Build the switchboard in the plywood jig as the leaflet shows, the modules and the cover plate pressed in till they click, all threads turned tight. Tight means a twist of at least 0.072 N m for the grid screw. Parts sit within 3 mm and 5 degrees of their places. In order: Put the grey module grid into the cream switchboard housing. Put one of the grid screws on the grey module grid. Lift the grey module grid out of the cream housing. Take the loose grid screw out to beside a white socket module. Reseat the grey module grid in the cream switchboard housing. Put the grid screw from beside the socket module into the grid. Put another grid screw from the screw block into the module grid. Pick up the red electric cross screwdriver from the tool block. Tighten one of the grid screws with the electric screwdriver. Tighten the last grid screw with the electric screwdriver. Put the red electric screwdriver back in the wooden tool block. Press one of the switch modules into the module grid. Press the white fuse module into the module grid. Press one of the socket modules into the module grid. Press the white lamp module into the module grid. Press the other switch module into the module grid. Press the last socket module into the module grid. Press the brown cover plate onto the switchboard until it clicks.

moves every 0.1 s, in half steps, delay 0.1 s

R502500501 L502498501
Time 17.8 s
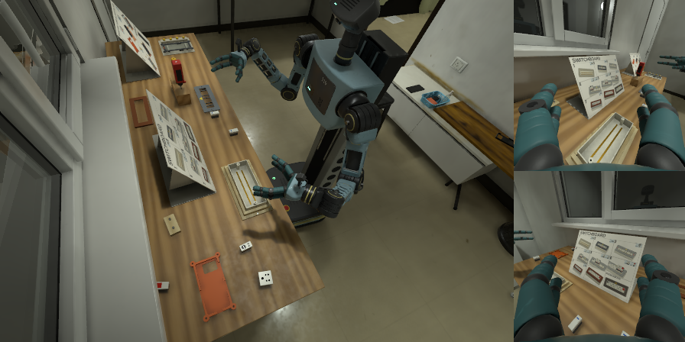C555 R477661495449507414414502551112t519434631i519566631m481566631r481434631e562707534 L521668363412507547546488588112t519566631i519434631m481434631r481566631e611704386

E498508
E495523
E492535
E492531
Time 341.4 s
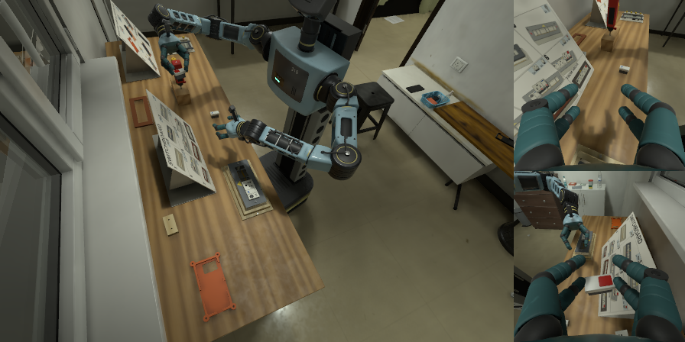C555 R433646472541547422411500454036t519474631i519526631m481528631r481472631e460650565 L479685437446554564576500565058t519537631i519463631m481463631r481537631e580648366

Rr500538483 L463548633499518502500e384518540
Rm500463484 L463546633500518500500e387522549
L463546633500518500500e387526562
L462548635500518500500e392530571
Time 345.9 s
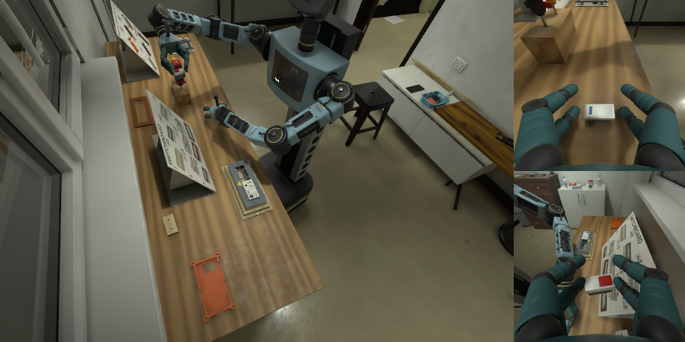C555 R433646472541547422411500454036t519474631i519526631m481527631r481472631e460650565 L461722501468554578593501538057t519537631i519463631m481463631r481537631e534674409

Lt500496500i500504500m500504500r500496500
Lt500496500i500504500m500504500r500495500
Lt500487497i500519495m500520495r500479495
Lt500473490i500538483m500539483r500460483
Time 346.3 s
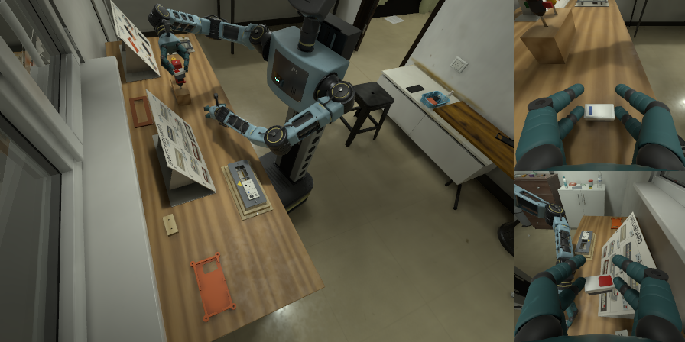C555 R433646472541547422411500454036t519474631i519526631m481527631r481472631e460650565 L461722501468554578593501538040t519528631i519472631m481471631r481529631e534674409

Lt500469485i500545473m500548473r500452472
Lt500509503i500487504m500502500r500498500
hold
Lt500517506i500475509m500503500
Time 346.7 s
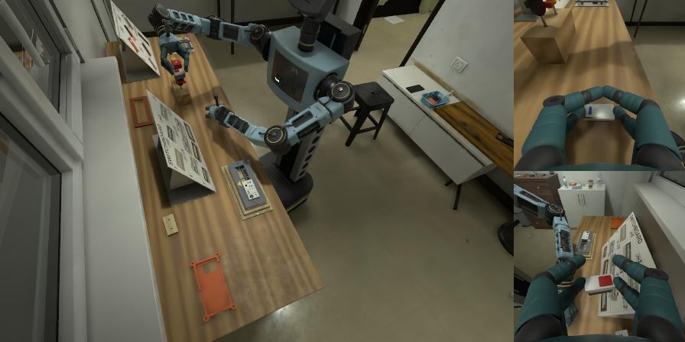C555 R433646472541547422411500454036t519474631i519526631m481527631r481472631e460650565 L461722501468554578593501538003t519514627i519494625m481472631r481528631e534674409

hold
Lt500502501i500495501m500505500r500496500
L503490500m500506500r500495499e494490498
L503476500e490480493
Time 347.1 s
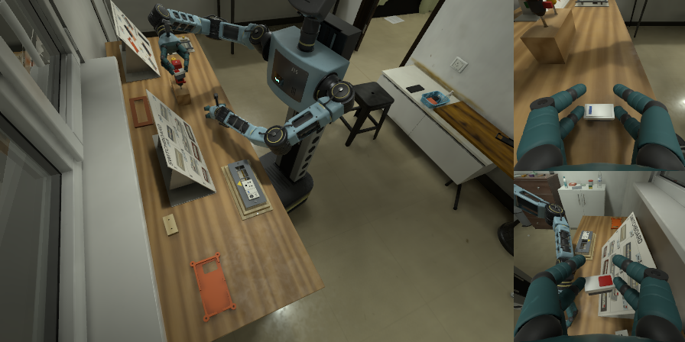C555 R433646472541547422411500454036t519474631i519526631m481527631r481472631e460650565 L461722501468554578593501538036t519526631i519474631m481471632r481529632e535674409

L506454492m500507499r500494499
L511432479
L521420456m500508499r500493499
L534422426m500508498r500492498
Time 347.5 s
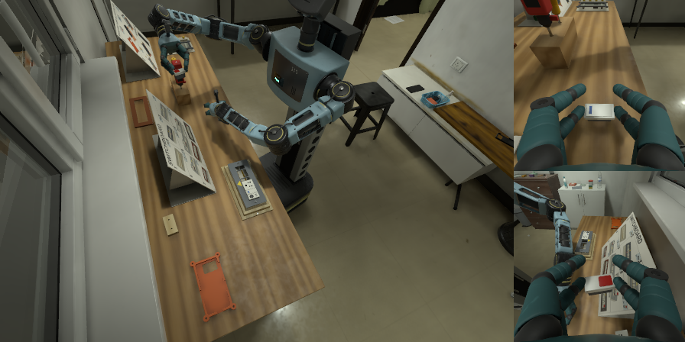C555 R433646472541547422411500454036t519474631i519526631m481527631r481472631e460650565 L462715499468554578592501538036t519526632i519474631m481471632r481529632e533670405

L544432400
L549440387m500509498r500491498e565470406
L551446381m500509498r500491498e575476412
L553452379e583480418
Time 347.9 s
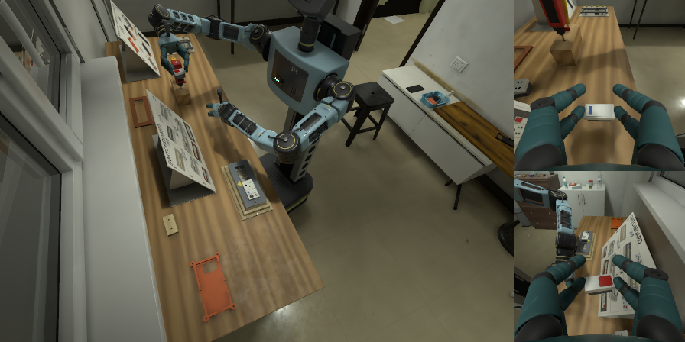C555 R433646472541547422411500454036t519474631i519526631m481527631r481472631e460650565 L468704483467554577592501539036t519526632i519474631m481472632r481529631e540663391

L554456377m500510498r500490498e593486425
L555462376e596490435
L556468374m500511497r500489497e598492444
L555472373e599492453
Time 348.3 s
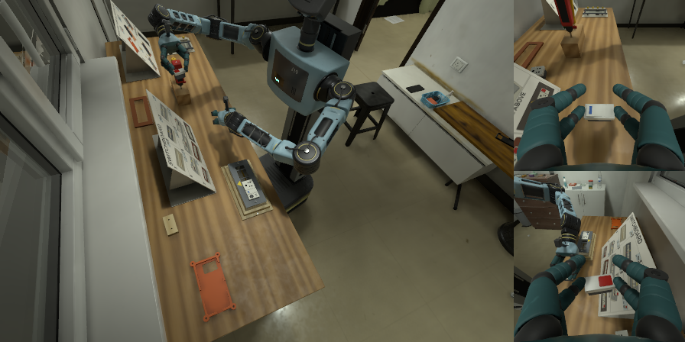C555 R433646472541547422411500454036t519474631i519526631m481527631r481472631e460650565 L476697463467554577592501539036t519526632i519474631m481472632r481529631e555660377

L556478371r500488497e598492461
L556484371m500512497
L556490371501500498500r500487497
L557496370
